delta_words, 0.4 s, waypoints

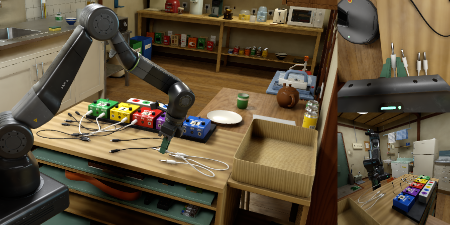R 15 644 1252, -23 97 10, 37 -1 93, 13. Base. Camera 720, 2 37 93, 100 -5 0

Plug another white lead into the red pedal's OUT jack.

R left 84 up 12 away 53 cw 29 close 13
